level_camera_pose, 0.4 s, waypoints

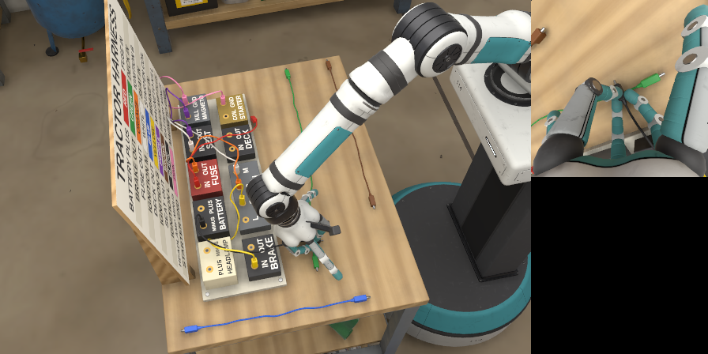R 54 1146 575, 38 92 8, -91 38 -18, 7, tips 0 -6 140, 108 -35 133, 12 9 144, -12 8 144, -108 -35 133. Base. Camera 1171, -4 84 55, 100 5 0
R514787394538592508409538482007t500500500i500500500m500500500r500500500l500500500 B500500500

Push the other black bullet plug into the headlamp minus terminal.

R514781394538592508409538482000t500495503i491503507m496501499r504501499l509503507
